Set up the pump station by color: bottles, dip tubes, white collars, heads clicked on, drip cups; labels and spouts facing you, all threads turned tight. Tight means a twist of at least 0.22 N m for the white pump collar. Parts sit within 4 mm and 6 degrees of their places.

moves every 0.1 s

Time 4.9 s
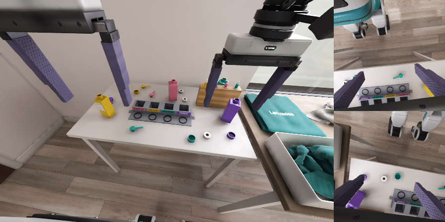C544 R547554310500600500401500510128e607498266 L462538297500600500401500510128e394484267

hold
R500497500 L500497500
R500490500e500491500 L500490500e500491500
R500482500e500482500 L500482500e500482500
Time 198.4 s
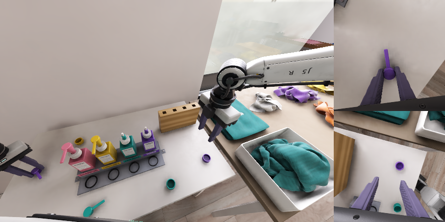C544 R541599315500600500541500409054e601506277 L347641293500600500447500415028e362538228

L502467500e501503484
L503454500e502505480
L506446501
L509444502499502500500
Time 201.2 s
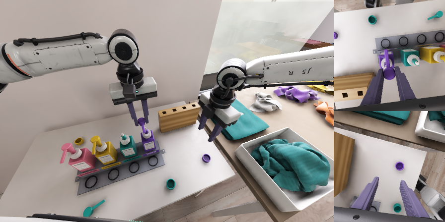C544 R541599315500600500541500409054e600506277 L475585320499600500406499466028e404523298

L509517502
hold
L500502500
hold
hold
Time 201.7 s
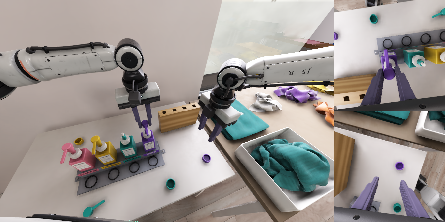C544 R541599315500600500541500409054e601506277 L478590320500600500405500468028e406525299

L499504500
L498509500500501500500
L499510500
L500509500
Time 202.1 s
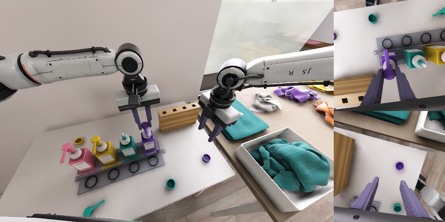C544 R541599315500600500541500409054e601506277 L478592320500600500405500469028e406527299

L499511500
L499514500
L499514500
L499516500
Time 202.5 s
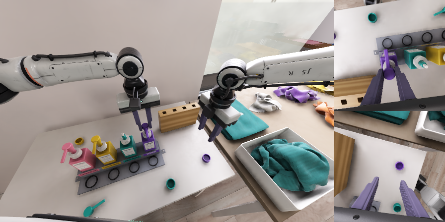C544 R541599315500600501541500409054e601506277 L478594321500600501405500469028e405528300

L499515500
hold
hold
L499503500
L499495500
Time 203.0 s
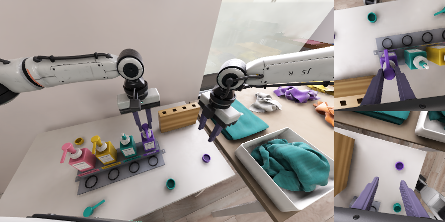C544 R541599315500600500541500409054e601506277 L478595320500600500405500469028e405528299

L499492500
L500492500
hold
hold
hold
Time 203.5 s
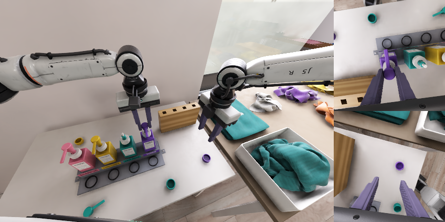C544 R541599315500600500541500409054e601506277 L478593320500600500405500469028e405527299

L500501500
L500504500
L500505500
L500503500
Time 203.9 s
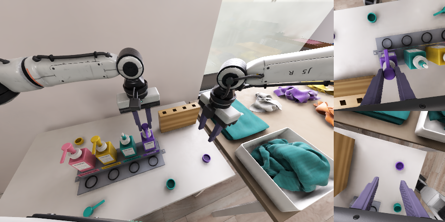C544 R541599315500600500541500409054e601506277 L478595320500600500405500469028e405528299

hold
hold
L500502500500500500518
hold
hold
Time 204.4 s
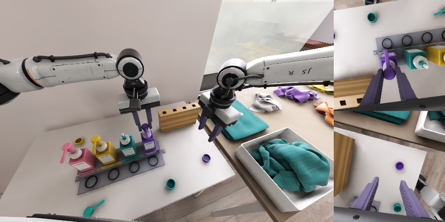C544 R541599315500600500541500409054e601506277 L478595320500600500405500469041e405528300

L500501500
hold
hold
R504494495 L500490499e500492499
R510488489 L500481496e499487498
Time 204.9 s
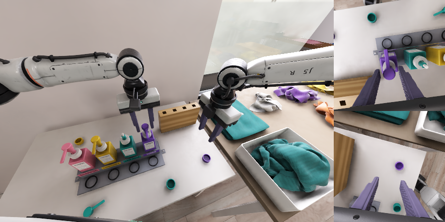C544 R542598314500600500542500409054e602506276 L478594320500600500405500469046e405527299

R520491478 L497475483
R530498468 L495474471
R534503463 L495479470
R534505462 L496486476
